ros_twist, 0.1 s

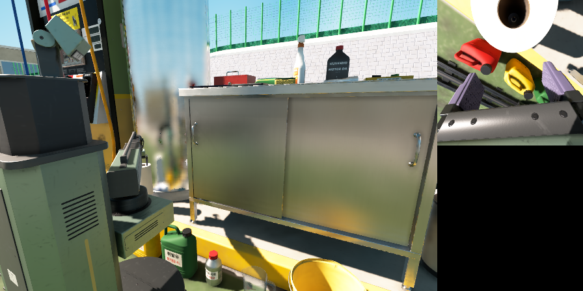R 583 554 391, 12 12 -99, 72 -70 1, 94. Base. Camera -429 -650 848, 86 47 -22, 48 -88 -2

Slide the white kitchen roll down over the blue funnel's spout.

twist: {linear: {x: -0.085, y: -0.128, z: 0.012}, angular: {x: 0.24, y: -0.21, z: -0.04}}
gripper: {position: 0.094}
cmd_vel: {linear: {x: 0.000, y: 0.000}, angular: {z: 0.00}}
